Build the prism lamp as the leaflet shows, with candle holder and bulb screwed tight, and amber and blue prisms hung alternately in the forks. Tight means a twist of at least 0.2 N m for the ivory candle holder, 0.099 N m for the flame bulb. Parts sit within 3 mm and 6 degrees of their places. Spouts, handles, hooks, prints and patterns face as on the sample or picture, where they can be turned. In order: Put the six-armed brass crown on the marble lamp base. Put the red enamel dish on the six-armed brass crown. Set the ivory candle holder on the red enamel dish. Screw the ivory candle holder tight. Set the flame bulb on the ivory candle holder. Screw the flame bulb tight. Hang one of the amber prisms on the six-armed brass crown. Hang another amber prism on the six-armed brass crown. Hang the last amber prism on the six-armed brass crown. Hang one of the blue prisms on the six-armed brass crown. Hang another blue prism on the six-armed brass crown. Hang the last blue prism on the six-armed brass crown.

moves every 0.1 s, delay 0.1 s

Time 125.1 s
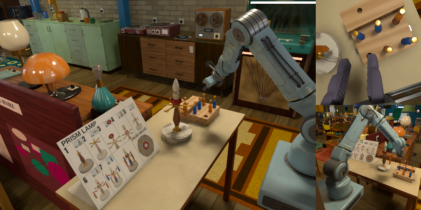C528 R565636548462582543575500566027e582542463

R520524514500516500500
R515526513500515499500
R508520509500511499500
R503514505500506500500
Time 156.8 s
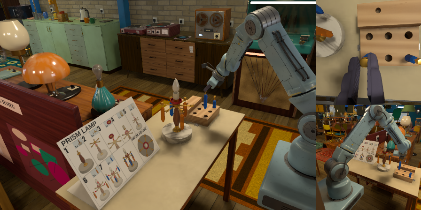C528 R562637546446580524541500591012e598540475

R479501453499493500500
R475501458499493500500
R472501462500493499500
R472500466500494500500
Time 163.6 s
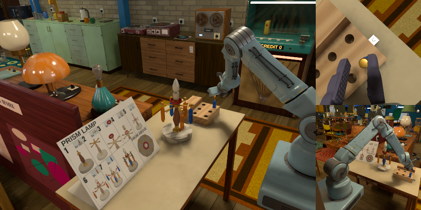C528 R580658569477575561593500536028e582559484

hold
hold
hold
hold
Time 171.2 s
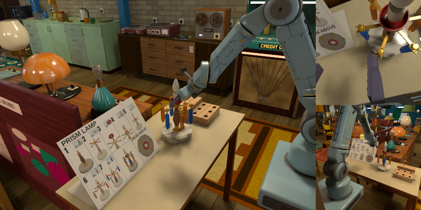C528 R524621493450575543565500576072e598524443

hold
hold
hold
hold
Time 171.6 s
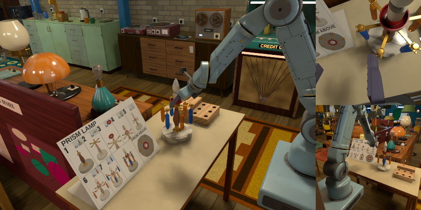C528 R524622493450575543565500576072e598524443

hold
hold
hold
hold
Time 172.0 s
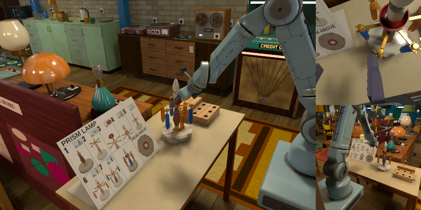C528 R524622493450575543565500576072e598524443

done
